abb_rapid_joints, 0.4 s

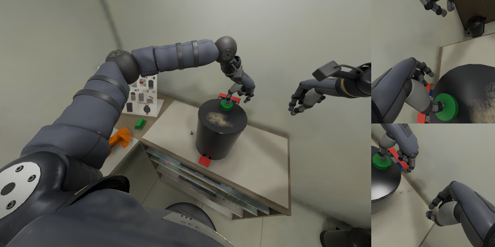R joints 92 51 -71 113 74 -83 45, 528 -171 352, 0 0 -100, 96 29 0, 0, tips 15 38 125, 16 56 125, 7 44 74, -10 40 66, -22 39 59. L joints 94 26 -87 85 94 -59 -2, 582 -2 289, 0 1 -100, -48 88 1, 42, tips 14 -7 124, 15 -84 125, 6 -44 74, -10 -40 66, -22 -39 59. Torso joints 770. Base. Camera 115 32 636, 58 26 -77, 41 -91 0
T_ROB_R: MoveAbsJ [91.9,51.3,-70.6,113.5,73.6,-82.5,44.7], vmax, fine, tool0;
T_ROB_R: g_MoveTo 0.0;
T_ROB_R: Set_thumb [15.1,37.8,124.7];
T_ROB_R: Set_index [16.1,55.6,125.3];
T_ROB_R: Set_middle [6.7,44.0,73.9];
T_ROB_R: Set_ring [-9.8,40.1,66.5];
T_ROB_R: Set_little [-21.5,38.9,59.4];
T_ROB_L: MoveAbsJ [94.2,25.7,-86.8,85.2,94.0,-58.8,-1.7], vmax, fine, tool0;
T_ROB_L: g_MoveTo 41.6;
T_ROB_L: Set_thumb [14.1,-7.1,123.7];
T_ROB_L: Set_index [15.5,-83.7,125.5];
T_ROB_L: Set_middle [6.3,-43.8,73.9];
T_ROB_L: Set_ring [-9.9,-40.0,66.1];
T_ROB_L: Set_little [-21.6,-38.8,59.4];
Set_torso [769.6];
Set_base [0.0,0.0,0.0];

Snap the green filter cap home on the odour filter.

T_ROB_R: MoveAbsJ [91.9,50.8,-70.7,112.6,73.6,-82.5,44.2], vmax, fine, tool0;
T_ROB_R: Set_thumb [15.4,37.7,124.3];
T_ROB_R: Set_index [16.5,55.9,125.5];
T_ROB_R: Set_middle [6.6,44.1,73.3];
T_ROB_R: Set_ring [-9.9,40.9,66.0];
T_ROB_R: Set_little [-21.3,39.0,58.5];
T_ROB_L: MoveAbsJ [92.1,26.0,-87.4,85.1,93.0,-57.0,-2.4], vmax, fine, tool0;
T_ROB_L: g_MoveTo 28.5;
T_ROB_L: Set_thumb [15.6,-12.8,124.5];
T_ROB_L: Set_index [15.5,-84.2,125.5];
T_ROB_L: Set_middle [6.3,-43.8,74.0];
T_ROB_L: Set_ring [-9.9,-40.0,65.9];
T_ROB_L: Set_little [-21.0,-38.8,58.8];
Set_torso [768.1];
